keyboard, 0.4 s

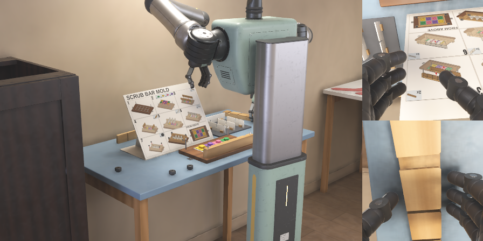R 418 777 2671, -1 100 0, -61 0 -79, 59, tips 0 -40 145, 23 38 146, 0 38 147, -23 37 147. L 75 527 2390, 0 100 -1, -84 0 -54, 40, tips 0 30 145, 23 -28 147, 0 -28 147, -23 -28 147. Base. Camera 1638, 0 28 96, 100 1 0

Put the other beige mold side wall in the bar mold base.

R> x15 thumb 0 9 0 index 0 -8 0 middle 0 -9 0 ring 0 -8 0
